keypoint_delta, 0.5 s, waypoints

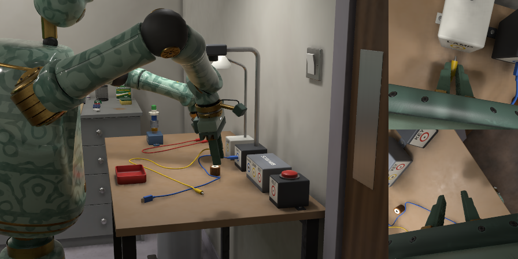R 59 359 1268, 17 98 14, -24 17 -96, 30. L 74 455 1755, 42 90 9, 21 1 -98, 11. Base. Camera 503, 0 22 98, 100 1 0

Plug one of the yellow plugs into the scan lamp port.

R500500500 L508499500498501511502501491 B500500500
